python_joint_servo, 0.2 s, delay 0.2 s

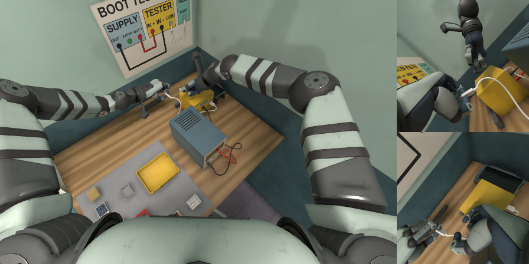R joints 98 9 65 65 30 -19 36, 606 87 963, -16 90 -41, 63 -22 -74, 15, tips 14 20 91, 14 59 91, 5 37 62, -8 34 55. L joints 106 36 22 88 -39 1 -71, 613 148 942, 38 -43 -82, -60 55 -57, 0, tips 15 -29 90, 16 -44 91, 6 -37 53, -9 -36 47. Torso joints 753. Base. Head 1 60. Camera 123 3 1469, 50 1 -87, 2 -100 0
right.servo_j([1.709, 0.162, 1.134, 1.132, 0.525, -0.335, 0.633])
right.gripper.move(0.015)
right.move_thumb(0.014, 0.020, 0.091)
right.move_index(0.014, 0.059, 0.091)
right.move_middle(0.005, 0.037, 0.062)
right.move_ring(-0.008, 0.034, 0.055)
left.servo_j([1.856, 0.636, 0.384, 1.532, -0.686, 0.013, -1.242])
left.gripper.move(0.000)
left.move_thumb(0.015, -0.029, 0.090)
left.move_index(0.016, -0.044, 0.091)
left.move_middle(0.006, -0.037, 0.053)
left.move_ring(-0.009, -0.036, 0.047)
torso.move(0.753)
base.move(0.000, 0.000, 0.000)
head.move(0.024, 1.047)

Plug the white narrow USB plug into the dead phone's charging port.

right.servo_j([1.709, 0.161, 1.134, 1.133, 0.525, -0.334, 0.634])
right.move_thumb(0.014, 0.021, 0.090)
right.move_middle(0.005, 0.036, 0.062)
left.servo_j([1.838, 0.601, 0.405, 1.490, -0.725, -0.013, -1.272])
left.move_thumb(0.016, -0.035, 0.087)
left.move_index(0.017, -0.037, 0.087)
left.move_ring(-0.009, -0.036, 0.048)
head.move(0.023, 1.045)
